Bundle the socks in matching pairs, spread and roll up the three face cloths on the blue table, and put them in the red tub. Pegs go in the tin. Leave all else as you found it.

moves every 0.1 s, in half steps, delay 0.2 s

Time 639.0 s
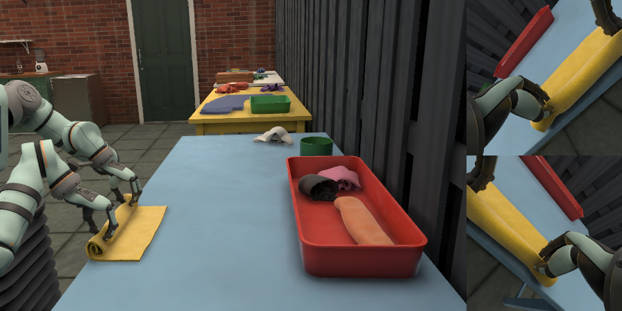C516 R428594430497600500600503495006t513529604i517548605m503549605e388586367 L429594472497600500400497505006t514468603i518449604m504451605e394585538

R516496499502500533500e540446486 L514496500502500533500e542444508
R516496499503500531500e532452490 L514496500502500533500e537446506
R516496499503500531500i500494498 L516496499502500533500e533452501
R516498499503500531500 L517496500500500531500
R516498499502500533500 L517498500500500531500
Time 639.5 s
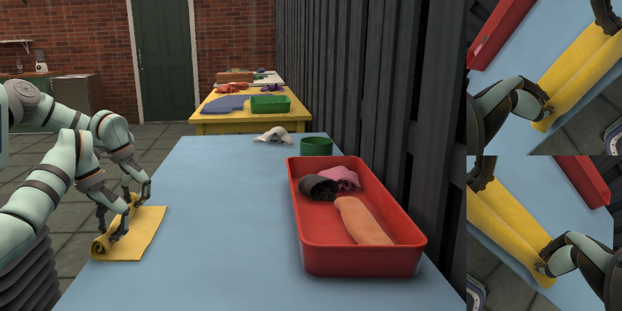C516 R431594430467594502594533495006t513529604i517548605m503549605e400571364 L433594472467594502406467504005t514468603i518449604m504452605e405571540

R516500499502500533500 L516500499502500533500
R517502500503500531500 L516502499500500531500
R517504500503500531500 L517504500500500531500
R516504499501500530500 L517506500501500530500
R516506499501500530500 L517506500501500530500
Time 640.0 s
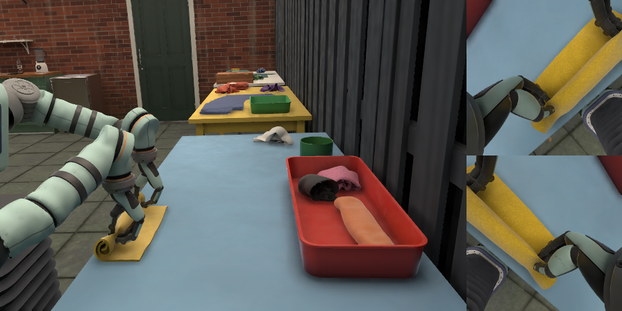C516 R436595430439579503579561496006t513529604i518547605m503549605e405565366 L438595471439579503421439504005t514468603i518450604m504452605e411563537

R516506499501500527500 L514506500501500527500e513494467
R513506499501500521500 L511504500501500521500
R507502499501500516500 L507502499500500514500
R503500500501500510500 L503500500500500508500
L500498500500500506500
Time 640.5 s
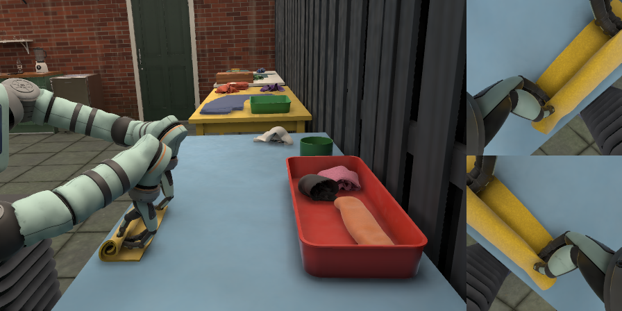C516 R440597429421561504561579497006t513529604i518547604m503548604e410561372 L442596471421561504439421503005t514468603i518450604m504452605e415559529

hold
hold
R500498500499500490500 L501502501500500489500
R503498500497500480500t500507498i500497499m500499500 L504504501500500480500t499496499i500501500m500500499
R501498499497500477500t500501499i500502500m500502500 L503500500500500477500t499502500i500498501m500497500
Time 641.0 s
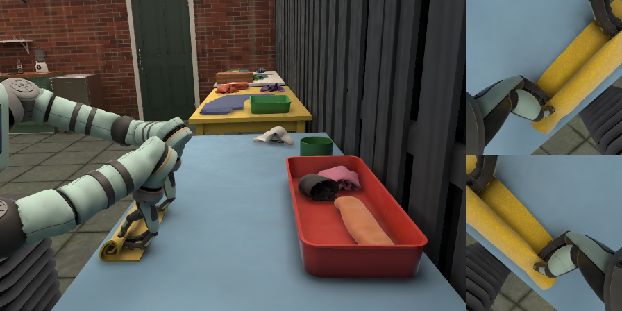C516 R440597429420560505559580497006t513529604i518547604m503548604e410560373 L442597471420559504441419503004t514468603i518450604m504452605e416559528

R500498500499500479500t500497501i500505501m500504501 L500498500500500477500t499507501i500497501m500494500
R500498500499500479500t500495500i500506500m500505500 L500496500500500477500t499508501i500496501m500494501
R500498500499500479500i500505500m500504500 L500496500500500477500t499508501e487522504
R499498499499500479500t500495500i500504500m500503500 L500496500499500479500t499504500m500496500
R499496499500500477500t500497500m500503500 L497496500499500479500t500503500i500498500m500496500
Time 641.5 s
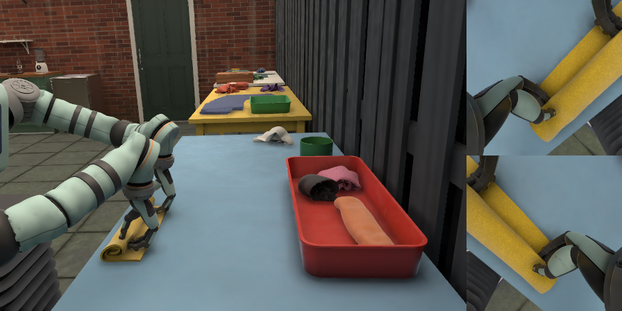C516 R442598429435576503576565496016t513525604i518553605m503554605e407564370 L444598471436577504423436503017t513476604i518445605m504446605e413564531

R500496500499500476500i500502500 L497496500500500477500t500501500
R499496501497500477500t500498500i500502500m500502500 L500496500500500477500t500502500i500498500
R499496501499500479500 L500496500499500476500t500501500
R500496500499500479500 L499498501499500479500m500501500
R499498499499498479500 L499498501499500479500m500501500e483526500
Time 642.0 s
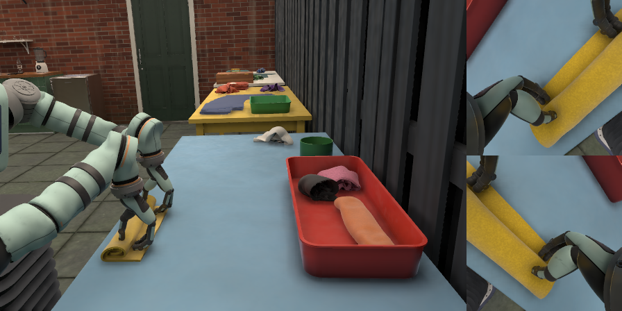C516 R442598429451587502587549495022t513522604i518557605m503557605e405567368 L445598471452588503413452504023t513478604i518443605m504442605e410567534

R497500500500498477500 L497500500500500477500
R496498501500500477500 L497500500500500477500
R497498500499500479500 L497498500499500479500
L497498500499500487500
hold
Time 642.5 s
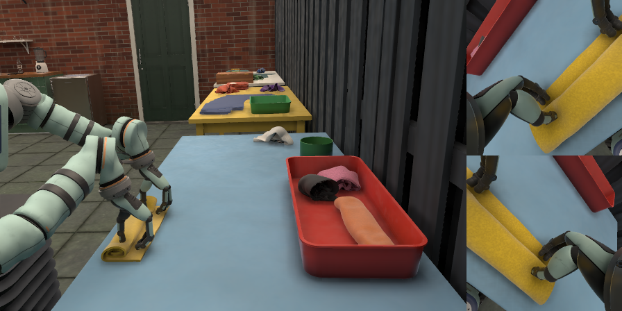C516 R443598429471596501596529495024t513521604i518557605m503557605e401572366 L445599471471596502404471504024t513479604i518443605m504443605e406573535

hold
hold
Rt500501500
R497494500500500497500 L497494500
R497490503t500502500e499504504 L497490500500500497500
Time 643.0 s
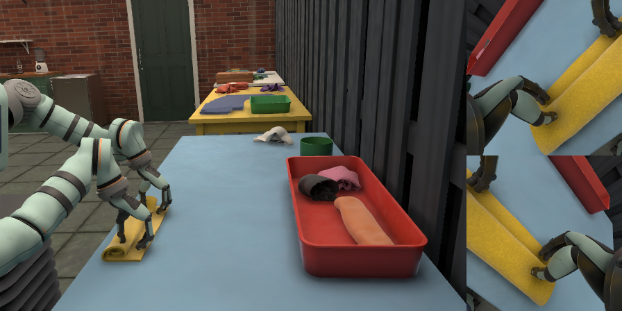C516 R443599429474596501596526495024t513520604i518557605m503557605e400573366 L445599471475597501403475504024t513479604i518443605m504443605e404575536

R497484503500500494500e501502504 L497484500500500494500t500499500
R496478501500500492500e503498500 L496478501500500492500
R492476500500500492500t500495500i500506500m500506500 L490476501500500492500t500505500i500494500m500494500
R484474501500500489500t500491500i500508500m500509500 L484472501499502490500t500508500i500492500m500492500
R475474503499500487500 L475474500500502489500m500493500
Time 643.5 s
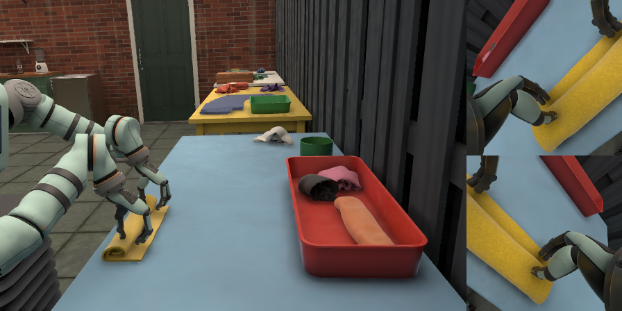C516 R443595429479598501598521495023t513522604i518558605m503557605e400573366 L445595471479598501402479504024t513479604i518442605m504443605e405574537

R467478502499500487500 L466478500500500489500
R466486503499500487500 L463484500499500487500
R466494503499500484500 L463492503499500484500e484516507
R467496502500500483500 L466498503500500483500
R472500500499500484500 L470500501500500486500
